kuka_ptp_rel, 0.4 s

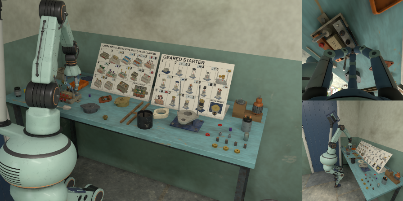R joints -24 15 115 -7 41 87, 369 174 61, 0 0 -100, 53 -85 0, 8, tips 0 -12 146, 11 6 146, -10 6 146. Torso joints 181. Base. Camera -903 -927 783, 81 38 -44, 43 -90 1

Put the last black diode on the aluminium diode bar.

PTP_REL {A1 -2.04, A2 -2.26, A3 6.40, A4 -10.02, A5 -10.26, A6 10.68}
GRIP(0.0)
